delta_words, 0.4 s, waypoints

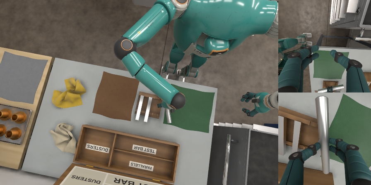R 160 876 76, 0 100 1, 99 0 14, 19, tips 0 -18 144, 12 17 146, -12 18 146. L 537 776 68, 0 100 0, -19 0 -98, 30, tips 0 24 146, 12 -23 147, -12 -23 147. Base. Camera 1804, 0 99 17, 100 0 0

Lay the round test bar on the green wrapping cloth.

R right 63 up 5 away 5 ccw 26 close 15t500523489i500480492m500481492 L right 0 tipaway 0 open 1t500500500i500500500m500500500 B500500500
